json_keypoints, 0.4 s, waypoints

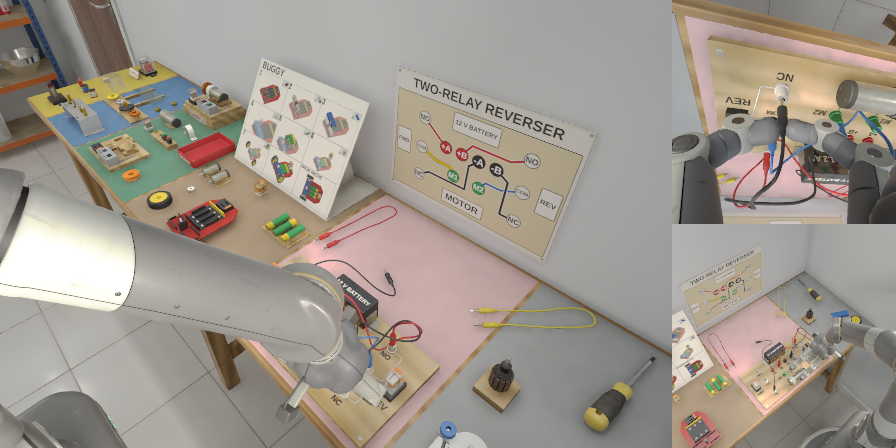R 461 -131 917, 29 8 -95, -12 99 5, 3, tips 0 -15 157, 30 123 158, 0 11 160, -30 121 159. Base. Camera 212 -388 1553, 52 54 -66, 70 -72 -3
{"arm": {"points": [426.1, -140.5, 1031.3, 462.9, -142.3, 916.5, 460.1, -119.4, 917.6], "thumb": [0.0, -15.4, 157.2], "index": [30.3, 122.8, 158.2], "middle": [0.0, 11.0, 159.9], "ring": [-30.3, 121.2, 159.3]}, "base": [0.0, 0.0, 0.000]}

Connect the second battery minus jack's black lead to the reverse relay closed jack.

{"arm": {"points": [426.2, -141.2, 1021.5, 463.7, -140.9, 907.1, 461.2, -121.1, 908.1], "thumb": [0.0, -5.8, 151.9], "index": [30.3, 123.2, 157.9], "middle": [0.0, -6.9, 149.6], "ring": [-30.3, 120.6, 160.0]}, "base": [0.1, 0.0, 0.000]}
